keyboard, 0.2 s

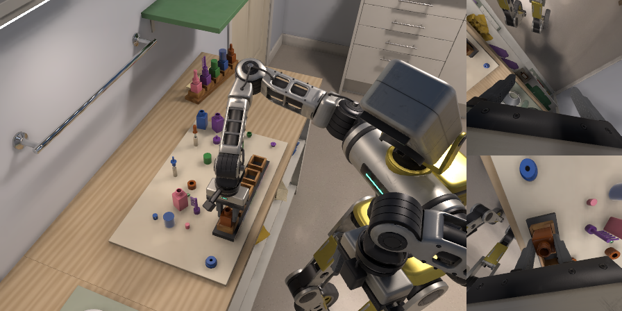R -3 955 712, 1 100 0, -93 0 37, 35. L 217 633 308, 0 100 0, 35 0 -94, 110. Base. Camera 1837, 1 70 71, 100 -1 0

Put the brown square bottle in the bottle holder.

R> d1 f2 x11
